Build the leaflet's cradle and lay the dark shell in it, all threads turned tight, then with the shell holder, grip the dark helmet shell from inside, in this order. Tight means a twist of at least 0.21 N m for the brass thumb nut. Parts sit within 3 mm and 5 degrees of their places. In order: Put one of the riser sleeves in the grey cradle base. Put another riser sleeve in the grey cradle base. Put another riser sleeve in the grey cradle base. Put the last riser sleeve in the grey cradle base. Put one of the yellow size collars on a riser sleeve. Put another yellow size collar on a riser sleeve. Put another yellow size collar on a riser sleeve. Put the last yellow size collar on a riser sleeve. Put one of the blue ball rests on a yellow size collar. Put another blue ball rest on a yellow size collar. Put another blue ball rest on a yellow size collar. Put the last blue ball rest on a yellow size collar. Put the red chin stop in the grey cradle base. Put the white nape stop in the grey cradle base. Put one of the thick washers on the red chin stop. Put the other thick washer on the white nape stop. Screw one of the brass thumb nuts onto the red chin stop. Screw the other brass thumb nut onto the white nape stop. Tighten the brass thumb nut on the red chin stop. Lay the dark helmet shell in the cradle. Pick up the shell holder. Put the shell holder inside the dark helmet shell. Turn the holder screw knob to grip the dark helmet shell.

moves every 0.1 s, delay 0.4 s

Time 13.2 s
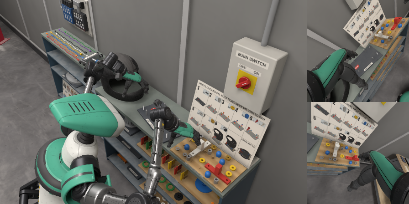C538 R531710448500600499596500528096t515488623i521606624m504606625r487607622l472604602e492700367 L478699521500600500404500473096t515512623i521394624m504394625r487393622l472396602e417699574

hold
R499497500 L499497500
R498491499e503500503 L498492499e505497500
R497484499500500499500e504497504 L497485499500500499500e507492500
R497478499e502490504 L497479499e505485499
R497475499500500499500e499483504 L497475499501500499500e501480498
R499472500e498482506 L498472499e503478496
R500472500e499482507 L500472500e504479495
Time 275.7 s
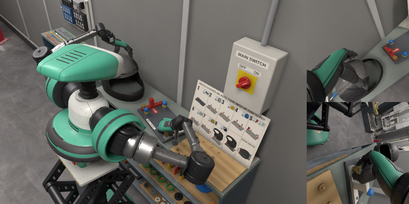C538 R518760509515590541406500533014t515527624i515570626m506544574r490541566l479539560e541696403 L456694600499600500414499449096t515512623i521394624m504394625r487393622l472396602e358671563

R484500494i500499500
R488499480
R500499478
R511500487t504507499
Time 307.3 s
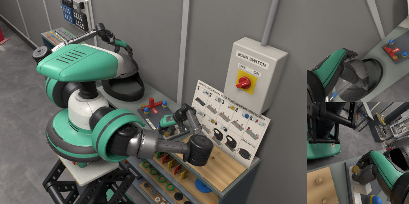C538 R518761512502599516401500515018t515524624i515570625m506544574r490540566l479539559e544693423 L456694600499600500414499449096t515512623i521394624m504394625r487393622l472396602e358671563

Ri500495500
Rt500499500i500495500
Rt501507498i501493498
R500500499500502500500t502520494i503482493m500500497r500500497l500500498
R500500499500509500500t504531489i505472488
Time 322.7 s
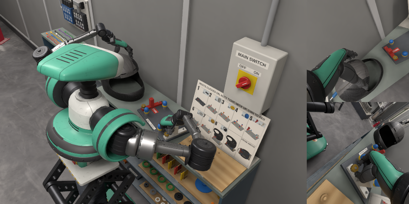C538 R520761514511598514423500563000t512538622i516559624m507545563r490543556l478542551e544689414 L456694601499600500414499449096t515512623i521394624m504394625r487393622l472396602e358671563

Rt508520491i504476489
Rt503507498i501492497
Rt501499500i500501500
Rt501498500i499501499
Rt502498500i500501499
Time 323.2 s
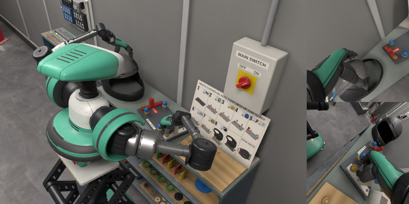C538 R519761514512598514425500566000t507542620i516559624m507545563r490543556l478542551e545689414 L456695601499600500414499449096t515512623i521394624m504394625r487393622l472396602e358671563

Rt504498500i500500499
Rt506493501i500503500m500500502r500499501l500499501
Rt510489503i500506501r500499502l500500503
Rt513488503i500507501m500499507r500498506l500499504
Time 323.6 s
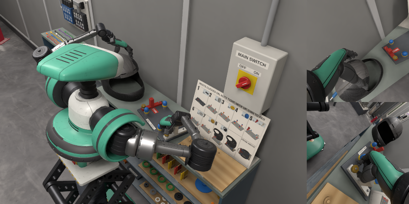C538 R519761513512598513425500566002t503537621i515564624m507545563r490543556l478542551e544688413 L456694600499600500414499449096t515512623i521394624m504394625r487393622l472396602e358671563

Rt514490503m500500506r500499504l501497504
R500500500500499500500t507495501i500501500m500500506r500498504l501498505
R501501500500493500500t500500501i500498500m500500505r500498503
R500500500500487500500t497503500r500499503
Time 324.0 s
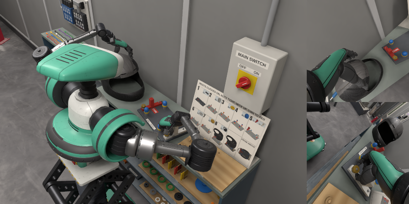C538 R518761512512598513425501566016t512526623i515570625m507544566r490541559l478541554e544688413 L456694600499600500414499449096t515512623i521394624m504394625r487393622l472396602e358671563

R500499500500483500500l500500502
R500499500500483500500t498501500r500501502
R500500499500483500500
R500500499500483500500
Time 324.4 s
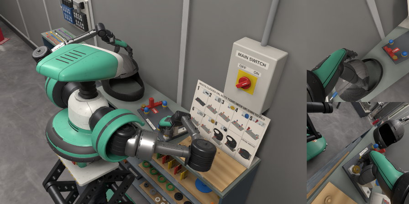C538 R518761512511598514419501559019t517522625i515570625m507544573r490539564l478539558e544689414 L456694600499600500414499449096t515512623i521394624m504394625r487393622l472396602e358671563

R500500500500482500500
R500500500500483500500r500500501e500500515
R500499500500483500500
R501499500499483500500
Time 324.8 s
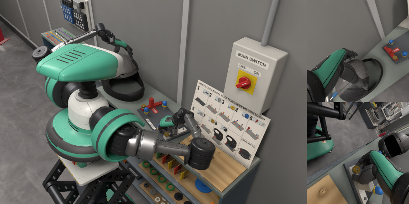C538 R518761512507598516407500537018t515523625i515570625m507544574r490540565l478539560e544691418 L456694600499600500414499449096t515512623i521394624m504394625r487393622l472396602e358671563

R500500500499483500500
R500500500500483500500
R500500499500483500500
R500500500500484500500
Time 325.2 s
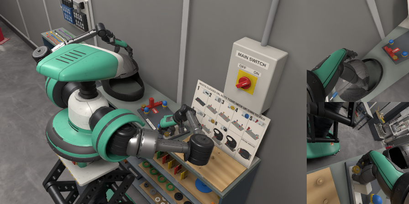C538 R518761512502598517401500512018t515523625i515570625m507544574r490540566l478539560e544692424 L456694600499600500414499449096t515512623i521394624m504394625r487393622l472396602e358671563

R500499500500490500500
hold
hold
R500500500
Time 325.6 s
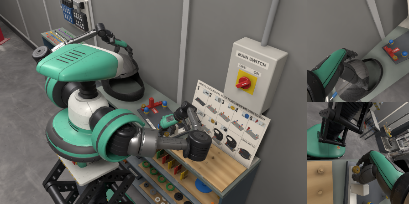C538 R518761512498598518401500488018t515523625i515570625m507544574r490540566l478539560e543693430 L456694600499600500414499449096t515512623i521394624m504394625r487393622l472396602e358671563

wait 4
R500500500499499500500t500506500i500496500
hold
Rt500506500i500496500
Rt500500499i500496500
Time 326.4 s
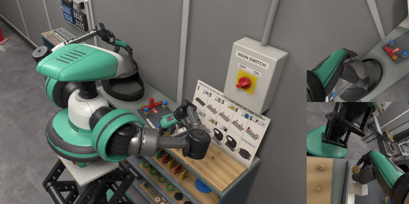C538 R518761512497598518401500485018t515523625i515570625m507544574r490540566l478539560e543693431 L456694600499600500414499449096t515512623i521394624m504394625r487393622l472396602e358671563

Rt500502499i499500500
R499500500500502500500t502516495i502487496m500500499r500501498l501500499
R499500500500508500500t503530490i504475490m500500497r500500497l501500497e502497493
R499499500500516500500t504538483i506466483r500500497
R499499500500520500500t505538483i506467484m500500497r500500497l501500497
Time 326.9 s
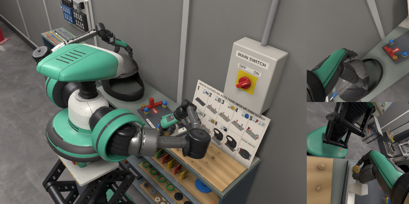C538 R518761512497599517401500484013t515526624i515566626m507544574r490540566l478539560e543693431 L456694600499600500414499449096t515512623i521394624m504394625r487393622l472396602e358671563

R499499499500519500500m500500497r500500497l501500497
R499499498500512500500t507536484m500500497r500500497
Rm500500497r500500497l500500498
Rm500500497r500500497l500500498
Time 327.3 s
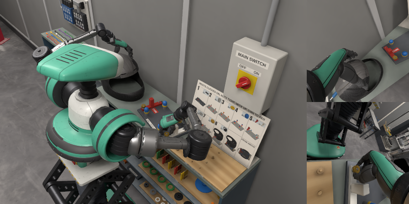C538 R518761512501599517400500503008t513530624i516563624m507544571r490540563l479539557e544692427 L456694600499600500414499449096t515512623i521394624m504394625r487393622l472396602e358671563

R499499498500500500500
R499499498500501500500t509536483m500500497r500501498l500501498
R499499498500506500500
R499499498500511500500
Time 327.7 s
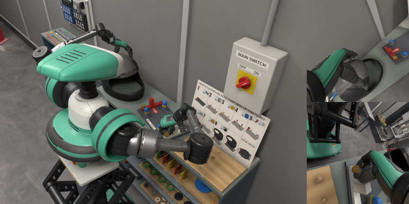C538 R518761512502599517401500514008t512530624i516563624m507544567r491540559l479539554e544692424 L456694600499600500414499449096t515512623i521394624m504394625r487393622l472396602e358671563

R498499498500513500500t510536484i505469485m500501498r499501499l500501499
R498499498500513500500e502495489
R498499498500509500500
Rt513536483r500502499l500501499
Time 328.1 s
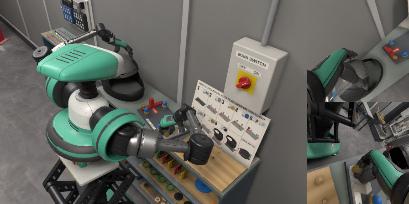C538 R518761512504599517402500522007t511531624i517563624m507544564r491541557l479540552e544692422 L456694600499600500414499449096t515512623i521394624m504394625r487393622l472396602e358671563

hold
hold
R499499497500506500500
R499499497500512500500t515536483
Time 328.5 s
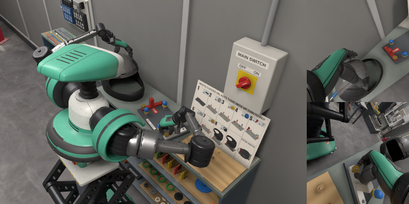C538 R518761512506599516406500534007t510531624i516562624m507545562r490542556l478541551e544691420 L456694600499600500414499449096t515512623i521394624m504394625r487393622l472396602e358671563

R498499497500514500500
R498499497499514500500
R498499497499509500500
hold
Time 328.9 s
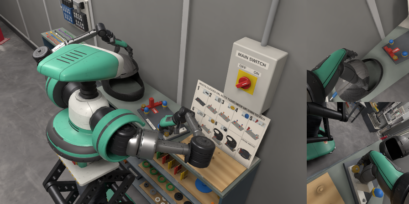C538 R518761513507598516409500541007t510531623i516562624m507545562r490543556l478542551e544691418 L456694601499600500414499449096t515512623i521394624m504394625r487393622l472396602e358671563

Rt518536483i505471486
hold
R499499497500502500500
R498499497500507500500t519536483
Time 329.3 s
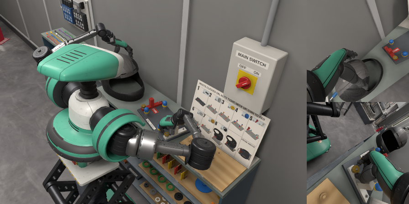C538 R518761513509599515415500552006t509532623i516561624m507545562r490543556l478542551e545690416 L456694601499600500414499449096t515512623i521394624m504394625r487393622l472396602e358671563

R498499497500512499500
R498499496499515499500
R494499494499514501500t507534484i506469484e501492493
R492499493499509501500e500495495
Re500497497
R494499493
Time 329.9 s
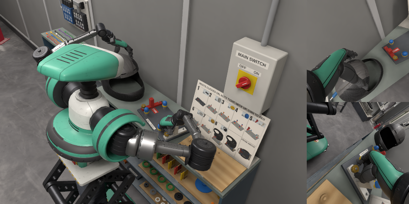C538 R520761514511598514423500564001t513536623i516559624m507545562r490543556l478542551e545689414 L457695601499600500414499449096t515512623i521394624m504394625r487393622l472396602e358671563

hold
Rt512525488i506470485
Rt511515494i504479491m500500502r500499502l500499501
Rt509496501i501497498m500499505r500499503l501498506
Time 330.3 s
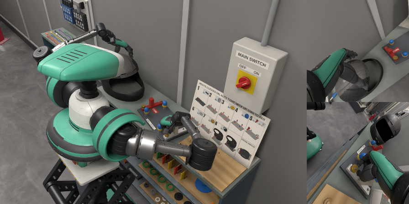C538 R519761514512598513428499570000t506543621i516558624m507545562r490543556l478542551e545688413 L456694601499600500414499449096t515512623i521394624m504394625r487393622l472396602e358671563

Rt507482503i499511501m499499510r500498508
Rt508481503i499513501m499499506r500499505l501498507
Rt511483503i499512502
Rt510490501i500505501m500500502r500500502
Rt503498500i500500501
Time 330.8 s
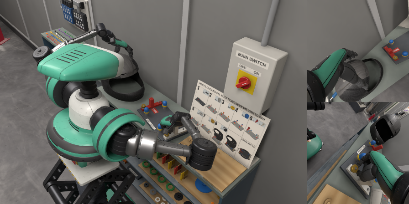C538 R519761513512598513428499570000t506539621i516560624m507544566r490542558l478540554e545688413 L456694601499600500414499449096t515512623i521394624m504394625r487393622l472396602e358671563

R500498501t499503500i500498500m500500502r500500502
R500486500t497504500m500500502r500500502
R499473501500501499500i500499499m500500502
R495464509501507498500r500499501
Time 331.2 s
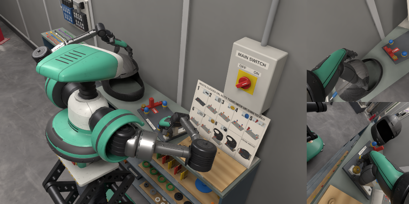C538 R518761511511599512428500570024t518519625i515573626m506543571r490541564l479539559e545688412 L456694600499600500414499449096t515512623i521394624m504394625r487393622l472396602e358671563

R489463519502513497500
R481473532503517496500
R476485541503518496500
R474494546503519496500
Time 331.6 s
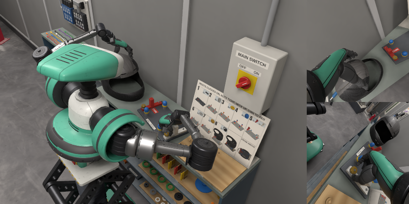C538 R518754512513598512429501571019t515522624i515571625m506543574r490541566l479539559e545684412 L456694600499600500414499449096t515512623i521394624m504394625r487393622l472396602e358671563

R474498547503519495500e492506556
R473500547503519495500e486508560
R472500547503519494500
R472501547502519494500
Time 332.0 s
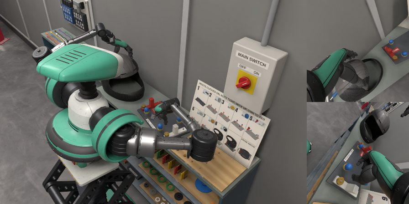C538 R510744526521597511448501585019t515522624i515571625m506543574r490540566l479539559e545682427 L456694600499600500414499449096t515512623i521394624m504394625r487393622l472396602e358671563

R473500547502519494500
R473502547501519494500e459506559
R474505546501519494500
R477512541501518494500e449516547
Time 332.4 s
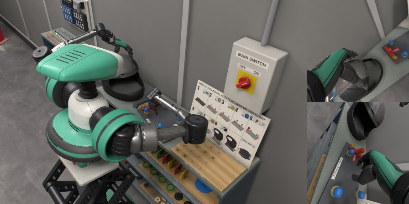C538 R498744548532595507476501597019t515523624i515571625m506543574r490540566l479539559e538686452 L456694600499600500414499449096t515512623i521394624m504394625r487393622l472396602e358671563

R481519534500516495500e448527535
R487523522500513496500e457529521
R493522510500509496500e469523510
R498515502500505498500e484514503
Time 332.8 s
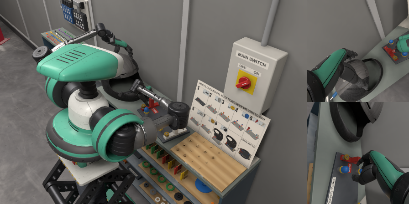C538 R489745564539592499500501600019t515523624i515571625m506543574r490540566l479539559e519690474 L456694600499600500414499449096t515512623i521394624m504394625r487393622l472396602e358671563

R500506500500502499500
hold
hold
hold
